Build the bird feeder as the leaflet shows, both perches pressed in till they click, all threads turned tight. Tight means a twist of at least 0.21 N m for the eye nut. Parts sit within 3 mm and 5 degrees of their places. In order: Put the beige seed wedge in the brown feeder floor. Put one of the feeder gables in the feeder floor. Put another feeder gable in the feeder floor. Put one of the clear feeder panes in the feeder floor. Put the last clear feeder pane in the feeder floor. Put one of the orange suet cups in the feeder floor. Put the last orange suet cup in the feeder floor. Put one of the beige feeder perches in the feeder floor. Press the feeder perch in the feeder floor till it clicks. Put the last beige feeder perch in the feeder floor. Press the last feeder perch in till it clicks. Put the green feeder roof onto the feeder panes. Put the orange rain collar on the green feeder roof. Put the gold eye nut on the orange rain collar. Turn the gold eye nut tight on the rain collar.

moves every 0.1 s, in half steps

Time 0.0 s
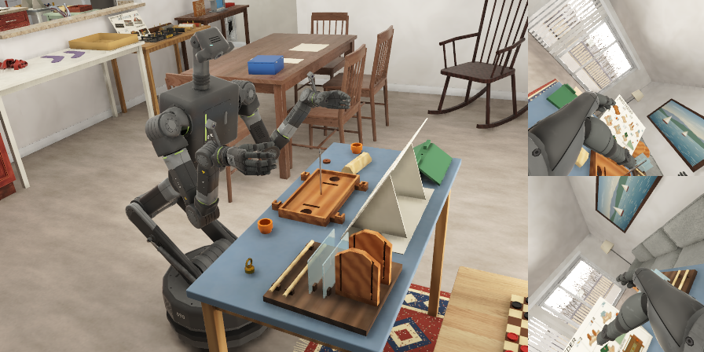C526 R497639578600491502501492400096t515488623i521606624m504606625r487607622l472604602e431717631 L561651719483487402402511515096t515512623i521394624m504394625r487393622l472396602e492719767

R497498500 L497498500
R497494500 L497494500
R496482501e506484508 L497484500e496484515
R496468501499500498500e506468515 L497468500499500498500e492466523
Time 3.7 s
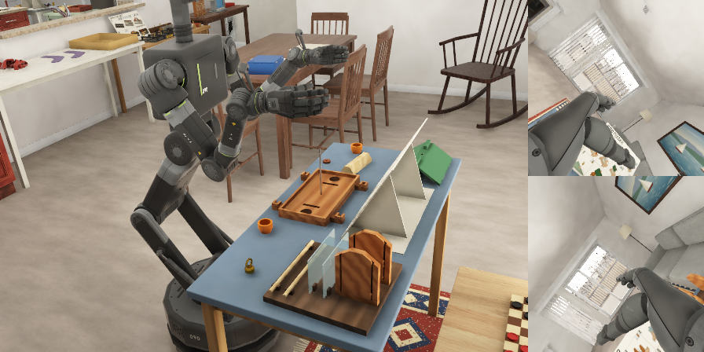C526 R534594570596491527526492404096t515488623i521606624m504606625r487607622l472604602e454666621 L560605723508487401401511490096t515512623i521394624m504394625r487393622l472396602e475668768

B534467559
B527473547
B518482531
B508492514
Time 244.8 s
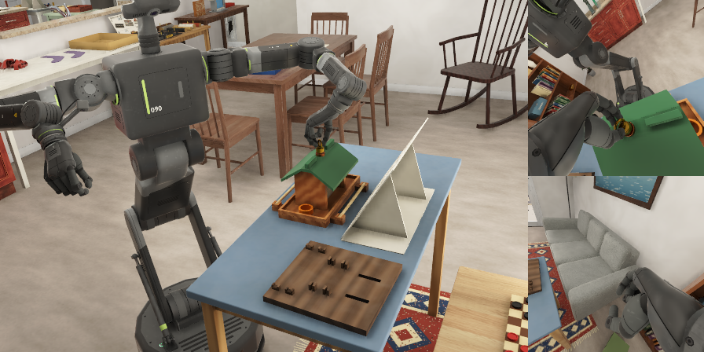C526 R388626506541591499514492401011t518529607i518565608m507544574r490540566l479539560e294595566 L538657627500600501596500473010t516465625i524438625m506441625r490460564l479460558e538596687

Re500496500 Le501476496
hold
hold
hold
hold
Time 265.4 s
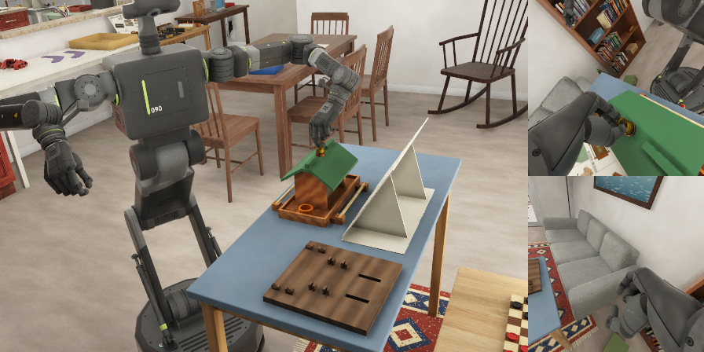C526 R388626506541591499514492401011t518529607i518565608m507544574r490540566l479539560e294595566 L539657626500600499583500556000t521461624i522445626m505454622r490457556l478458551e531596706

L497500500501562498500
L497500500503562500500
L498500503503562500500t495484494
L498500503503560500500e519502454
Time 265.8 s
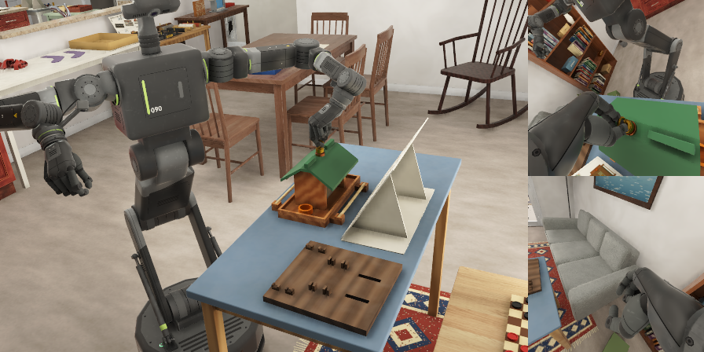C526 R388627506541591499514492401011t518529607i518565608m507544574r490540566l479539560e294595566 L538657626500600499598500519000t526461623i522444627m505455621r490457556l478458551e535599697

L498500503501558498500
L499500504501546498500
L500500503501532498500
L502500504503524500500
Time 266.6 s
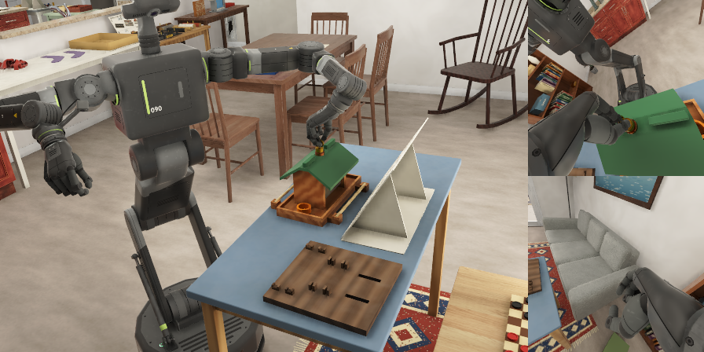C526 R388626506541591499514492401011t518529607i518565608m507544574r490540566l479539560e294595566 L538657626500600500597500477000t533457622i522451625m505455621r490457556l478458551e538599688

L503500502500506500500
L503500502t484486495m500501500
hold
hold
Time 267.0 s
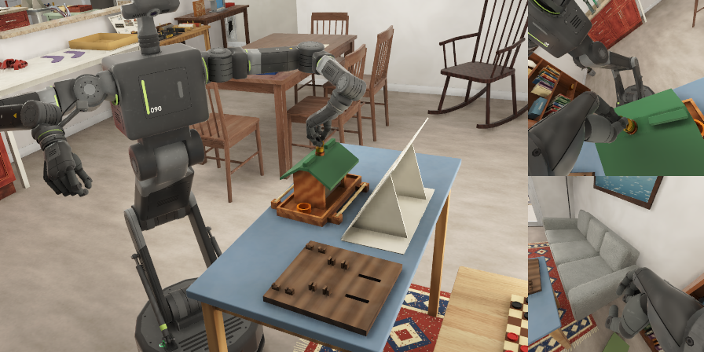C526 R388627506541591499514492401011t518529607i518565608m507544574r490540566l479539560e294595566 L537657626500600500596500473000t532452620i522456623m505455621r490457556l478458551e538599687

L502500501
hold
Lt484500501
hold
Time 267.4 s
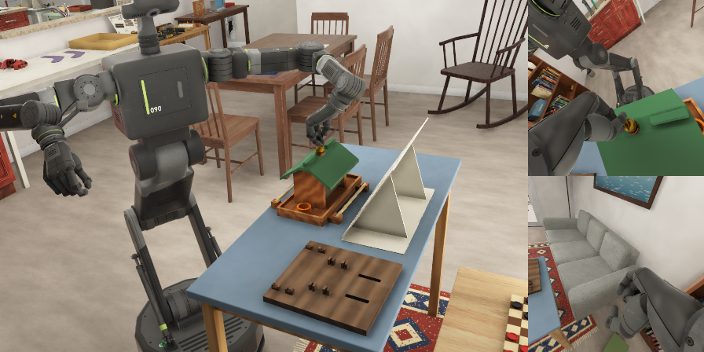C526 R388627506541591499514492401011t518529607i518565608m507544574r490540566l479539560e294595566 L537656626500600500596500472000t536443615i520463620m505456621r490457556l478458551e538599687

hold
Lt487504504i502494503r500500501l500500501
Lt485512507i503487505m501493502r500502504l501502502
Lt485523508i504480506m501485503r500503508l500501504
Lt485528509i504475506m501483503r500501505l500502505
Lt482532510i504474507r500500503
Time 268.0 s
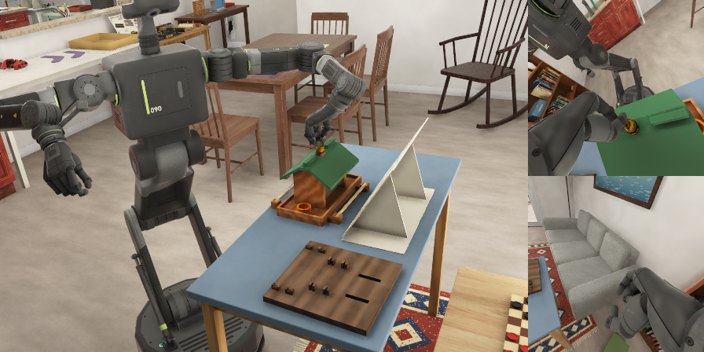C526 R388627506541591499514492401011t518529607i518565608m507544574r490540566l479539560e294595566 L537656626500600500596500472000t536445614i520463617m506443624r490459562l478460555e538599687

Lt479536511i504470509r500500502
Lt475539511i504464511r500500502l501500502
Lt472541509i505459510r500500502
Lt469537505i505459509r500500502
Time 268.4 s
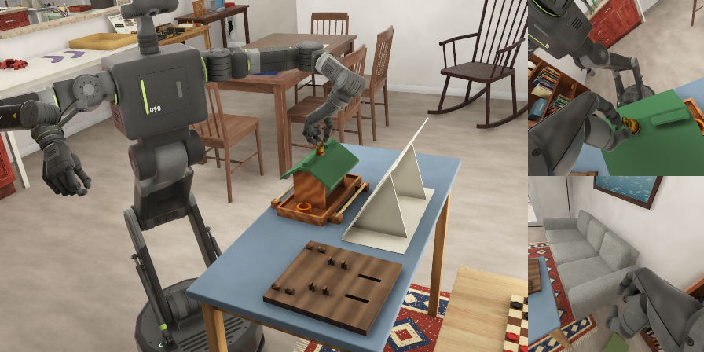C526 R388627506541591499514492401011t518529607i518565608m507544574r490540566l479539560e294595566 L537655626500600500596500472026t518479626i522438624m506437625r490459564l479460557e538599687

Lt488502499i504474502l500500502
Lt503486499i500506500
Lt509481499i498518499
Lt508487500i498520499
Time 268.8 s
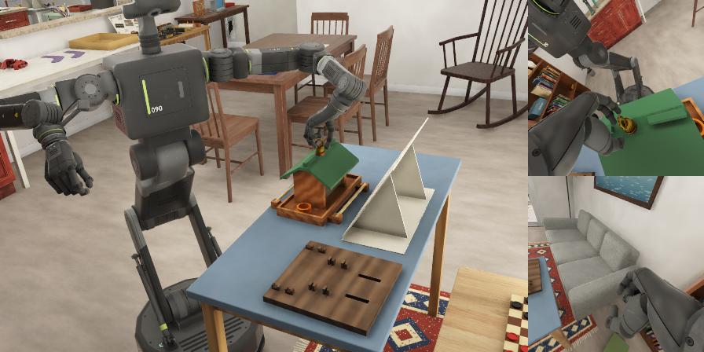C526 R389626506541591499514492401011t518529607i518565608m507544574r490540566l479539560e294595566 L538657627500600500596500473029t511476624i525426627m506437625r490459566l478460559e538599687

Li499511499
Lt501497500i500508499
L503494502500484500500i499508499
L506482509498454499500i499509498
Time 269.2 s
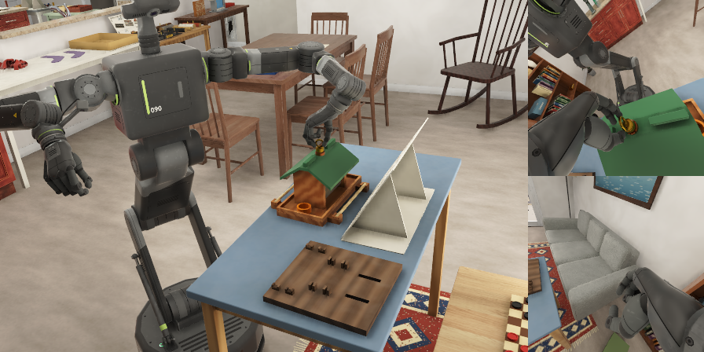C526 R388626506541591499514492401011t518529607i518565608m507544574r490540566l479539560e294595566 L537657627500600500596500473020t515470625i525432627m506437625r490459566l478460559e538599688

L508474513500428497500t500499499i499506498
L507472510500416500500t501499500i499506498
L505478506500412500500
L503488502500412500500t501494499i500504499m500503499r500500499l500500499
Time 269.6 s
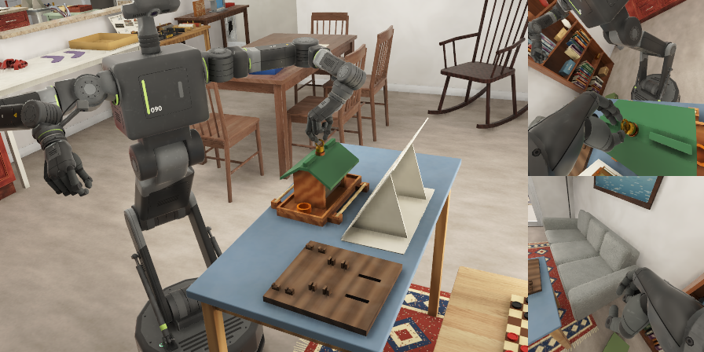C526 R388626506541591499514492401011t518529607i518565608m507544574r490540566l479539560e294595566 L539652628501600500596499527016t515469624i523439625m506437625r490459566l478460559e534597701

L502498501500410500500t501492498r500500497l501500498
L503508500500406500500t500501501i500498501m500500501r500501500l500501500
L503518500497422500500t499504501i500497501m500498501
L500528500497464500500r500500502
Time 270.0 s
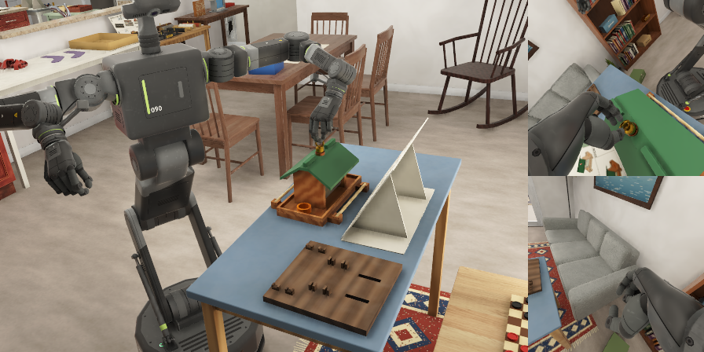C526 R388626506541591499514492401011t518529607i518565608m507544574r490540566l479539560e294595566 L539653629500600501564499577013t515466624i523438625m506439625r490460565l478461559e527594714

L498526499498500499500t500502500
L500516497500510500500
hold
L501500498
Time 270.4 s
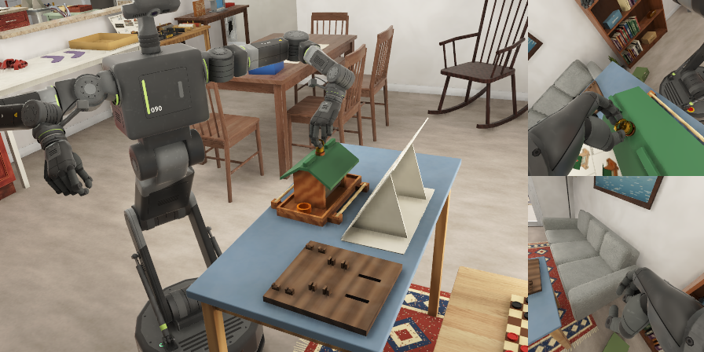C526 R388626506541591499514492401011t518529607i518565608m507544574r490540566l479539560e294595566 L539657629500600500564500576016t515468624i523438625m506438625r490460566l478461559e527594713

hold
Lt500498500i500502500m500502500
Lt500495500i500504500m500505500
Li500504500
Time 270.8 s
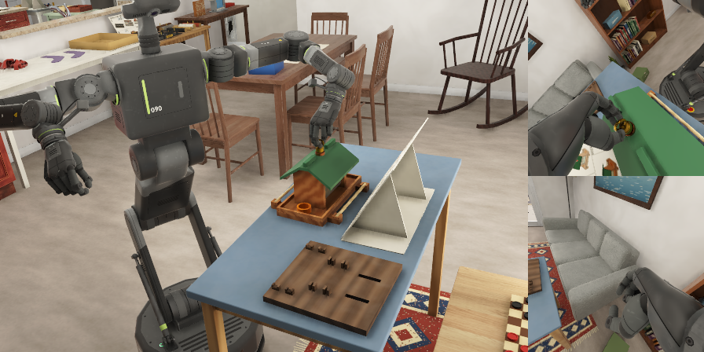C526 R388626506541591498514492401011t518529607i518565608m507544574r490540566l479539560e294595566 L539657629500600500565500576012t515467624i524439625m506440625r490460566l478461559e527594713

Lt500496500i500505500m500505500
Lt500496500i500505500m500505500
Lt500499500i500505500m500505500
Lt500501500m500505500
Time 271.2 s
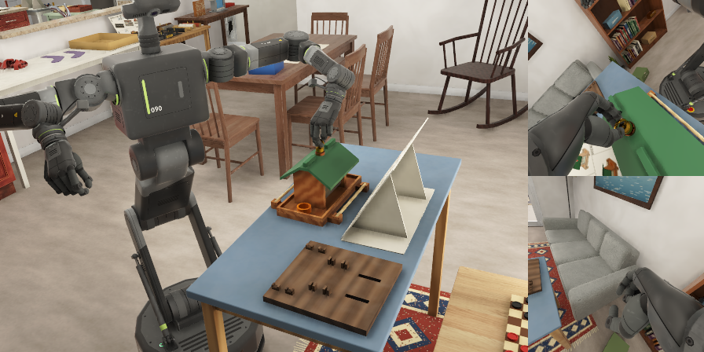C526 R388626506541591498514492401011t518529607i518565608m507544574r490540566l479539560e294595566 L539657629500600500565500576003t515463625i524444626m506446625r490460566l478461559e527594713

Lt500494498i499503499m500502499r500500499
Lt501487495i499505497m499503497r500500497l501499498
Lt501486496m499503497l501499497
L500498500500502500500t500488496i499505498m500504498r500500497
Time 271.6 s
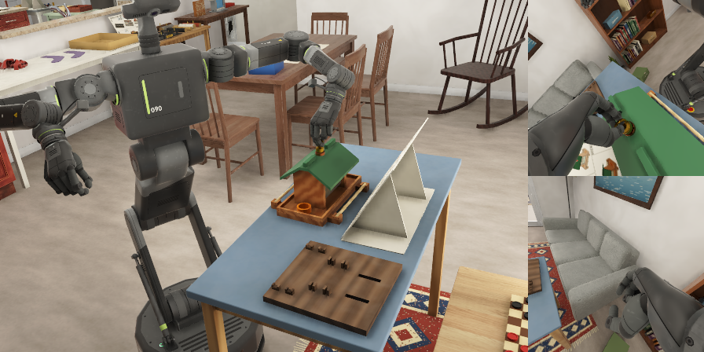C526 R388626506541591498514492401011t518529607i518565608m507544574r490540566l479539560e294595566 L539657629500600500564500576000t517460623i523446625m506448624r490460564l479461558e527594713

L498498499500512500500t499489496i499507498m500505498r500500497l501499498
L497496498500524500500t499488495i498508497r500500497l501499498
L497496498500532500500t499486495i498509497m499506497r500500497l500500498
L498496499500534500500i498509496r500500497l500500498
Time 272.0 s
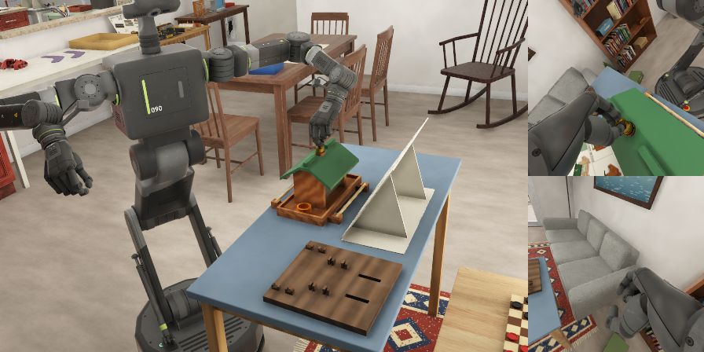C526 R388626506541591498514492401011t518529607i518565608m507544574r490540566l479539560e294595566 L539657629500600500574500568000t518459623i523446625m506450624r490460560l479460555e528595711

L498496499500534500500t498485494i499510496m500504498l500500498
L496498499503534500500r500499497l500499498
L496498499503534500500t496485494i499510496m500502499l500499498
L496498502503534500500t494485494m499500500
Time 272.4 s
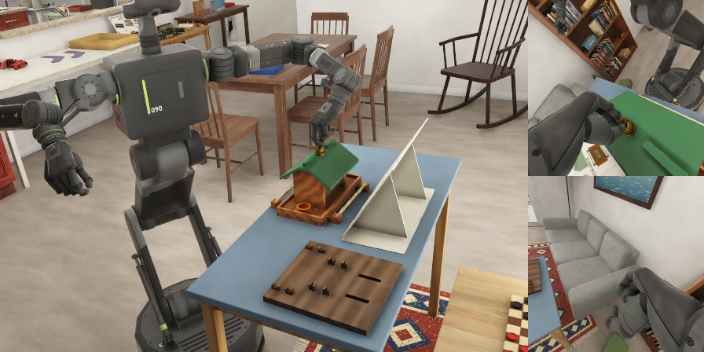C526 R389626506541591499514492401011t518529607i518565608m507544574r490540566l479539560e294595566 L539657628500600499585500552000t521459624i523444626m506452622r490459558l479459552e531596706

L496498502500536500500m500499501r499499499l500499499
L496498502501534498500t491486494m500502499
L496498502503528500500
L496498502503520500500t489485494r500498499
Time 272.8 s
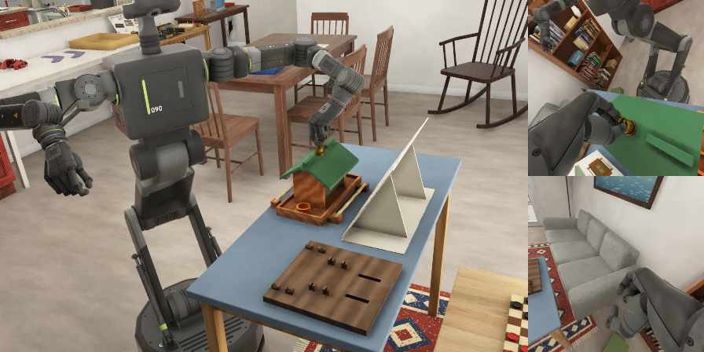C526 R388626506541591499514492401011t518529607i518565608m507544574r490540566l479539560e294595566 L538657628500600499595500531000t523460624i523443626m506454622r490458556l478458551e533597701

L498498503503516500500t494484493
L499498502500498500500
hold
hold
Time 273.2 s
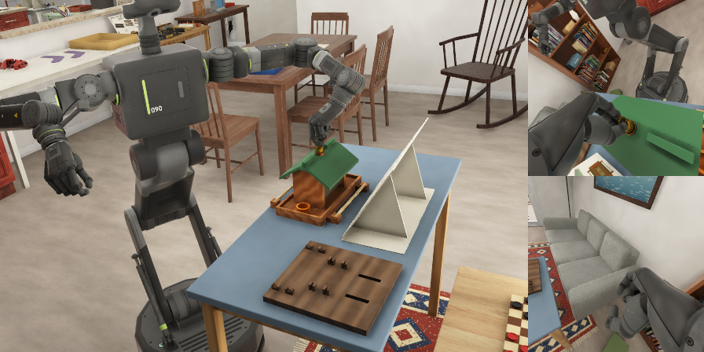C526 R389626506541591499514492401011t518529607i518565608m507544574r490540566l479539560e294595566 L538657628499600498596501529000t525458623i523443626m506454621r490457556l478458551e533598701

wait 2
Lt494487495i499511496m500499500
Lt493493497i500506497m500494501r500501502l500501501
Lt491506500i501497499m501485503r500503506l501502503
Lt490515501i501490499m501480503r500502509l501502507
